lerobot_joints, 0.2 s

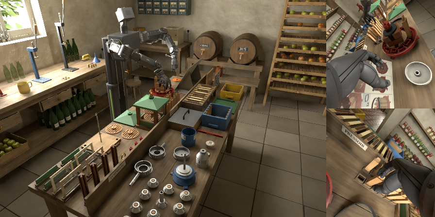R joints 98 37 -126 105 43 -52 94, 553 -150 166, 0 0 -100, 100 -2 0, 27, tips 12 19 104, 19 59 106, 5 60 105, -8 34 55, -18 32 50. L joints 99 73 -124 116 100 -32 -31, 431 243 179, 0 0 -100, -48 88 0, 47, tips 12 -9 105, 20 -68 105, 5 -69 106, -8 -34 56, -18 -33 50. Torso joints 839. Base. Camera 1334 -1715 907, -41 78 -47, 89 46 -2
{"right_j1.pos": 97.8, "right_j2.pos": 37.2, "right_j3.pos": -125.7, "right_j4.pos": 105.3, "right_j5.pos": 43.4, "right_j6.pos": -52.4, "right_j7.pos": 94.4, "right_grip.pos": 34, "right_thumb_x.pos": 12.5, "right_thumb_y.pos": 19.4, "right_thumb_z.pos": 104.4, "right_index_x.pos": 19.5, "right_index_y.pos": 59.1, "right_index_z.pos": 105.8, "right_middle_x.pos": 4.9, "right_middle_y.pos": 59.6, "right_middle_z.pos": 105.0, "right_ring_x.pos": -8.5, "right_ring_y.pos": 33.8, "right_ring_z.pos": 55.2, "right_little_x.pos": -17.7, "right_little_y.pos": 32.5, "right_little_z.pos": 49.8, "left_j1.pos": 99.2, "left_j2.pos": 73.1, "left_j3.pos": -124.5, "left_j4.pos": 116.1, "left_j5.pos": 99.9, "left_j6.pos": -31.7, "left_j7.pos": -30.6, "left_grip.pos": 58, "left_thumb_x.pos": 12.1, "left_thumb_y.pos": -9.5, "left_thumb_z.pos": 104.6, "left_index_x.pos": 20.2, "left_index_y.pos": -68.5, "left_index_z.pos": 105.1, "left_middle_x.pos": 5.5, "left_middle_y.pos": -69.1, "left_middle_z.pos": 105.5, "left_ring_x.pos": -8.3, "left_ring_y.pos": -33.7, "left_ring_z.pos": 55.6, "left_little_x.pos": -18.1, "left_little_y.pos": -33.0, "left_little_z.pos": 49.8, "t1.pos": 838.8, "forward.pos": 0.0, "left.pos": 0.0, "turn_left.pos": 0.0}

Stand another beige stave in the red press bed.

{"right_j1.pos": 97.2, "right_j2.pos": 37.8, "right_j3.pos": -125.5, "right_j4.pos": 96.8, "right_j5.pos": 47.4, "right_j6.pos": -45.2, "right_j7.pos": 84.9, "right_grip.pos": 34, "right_thumb_x.pos": 12.7, "right_thumb_y.pos": 19.4, "right_thumb_z.pos": 104.5, "right_index_x.pos": 19.4, "right_index_y.pos": 59.2, "right_index_z.pos": 105.7, "right_middle_x.pos": 4.9, "right_middle_y.pos": 59.6, "right_middle_z.pos": 105.0, "right_ring_x.pos": -8.6, "right_ring_y.pos": 33.9, "right_ring_z.pos": 54.4, "right_little_x.pos": -17.3, "right_little_y.pos": 32.5, "right_little_z.pos": 49.9, "left_j1.pos": 99.5, "left_j2.pos": 73.3, "left_j3.pos": -124.3, "left_j4.pos": 116.3, "left_j5.pos": 100.0, "left_j6.pos": -32.1, "left_j7.pos": -30.5, "left_grip.pos": 59, "left_thumb_x.pos": 12.1, "left_thumb_y.pos": -9.6, "left_thumb_z.pos": 104.6, "left_index_x.pos": 20.2, "left_index_y.pos": -68.6, "left_index_z.pos": 105.1, "left_middle_x.pos": 5.4, "left_middle_y.pos": -69.1, "left_middle_z.pos": 105.5, "left_ring_x.pos": -8.3, "left_ring_y.pos": -33.7, "left_ring_z.pos": 55.7, "left_little_x.pos": -17.9, "left_little_y.pos": -33.1, "left_little_z.pos": 49.8, "t1.pos": 836.7, "forward.pos": -0.1, "left.pos": -0.1, "turn_left.pos": 0.0}
